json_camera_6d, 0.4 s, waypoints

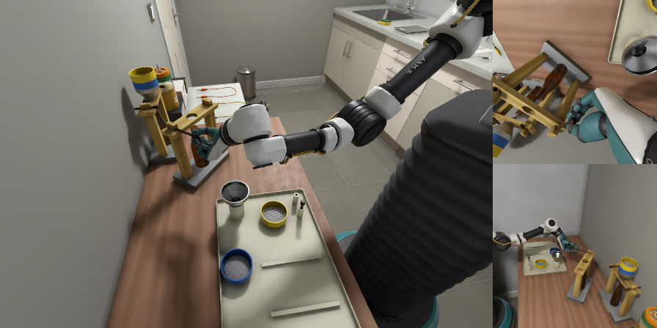R -142 -81 638, -86 -31 40, 5 73 68, 5, tips 15 38 125, 24 57 126, 6 60 125, -10 42 56, -22 42 51. Base. Camera 619, -3 -72 -69
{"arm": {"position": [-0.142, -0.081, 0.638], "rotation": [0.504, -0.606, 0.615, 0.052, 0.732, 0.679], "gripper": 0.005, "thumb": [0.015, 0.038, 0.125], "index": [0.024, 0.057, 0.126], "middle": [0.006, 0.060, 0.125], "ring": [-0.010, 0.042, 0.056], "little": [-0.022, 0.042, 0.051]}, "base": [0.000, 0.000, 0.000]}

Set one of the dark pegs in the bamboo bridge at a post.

{"arm": {"position": [-0.143, -0.081, 0.638], "rotation": [0.499, -0.613, 0.613, 0.045, 0.724, 0.688], "gripper": 0.029, "thumb": [0.015, 0.026, 0.125], "index": [0.024, 0.068, 0.126], "middle": [0.006, 0.071, 0.125], "ring": [-0.009, 0.039, 0.059], "little": [-0.021, 0.039, 0.054]}, "base": [0.000, 0.000, 0.000]}
